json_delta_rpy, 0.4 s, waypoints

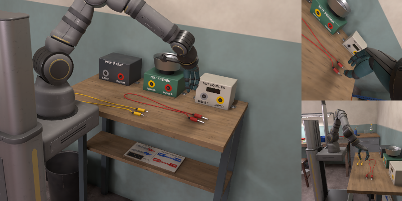R 385 -357 942, -1 -7 -100, 99 -11 0, 22, tips 13 22 104, 18 57 105, 3 57 105. Base. Camera -721 -694 1381, 84 37 -40, 43 -90 7

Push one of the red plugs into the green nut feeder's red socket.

{"arm": {"position": {"x": 14.1, "y": -31.1, "z": -89.0}, "rotation": {"roll": -1.5, "pitch": 0.3, "yaw": -2.2}, "grip": 0.31, "thumb": {"thumb_x": -0.2, "thumb_y": -2.1, "thumb_z": 0.4}, "index": {"index_x": 0.0, "index_y": 0.7, "index_z": 0.2}, "middle": {"middle_x": 0.0, "middle_y": 0.6, "middle_z": 0.2}}}
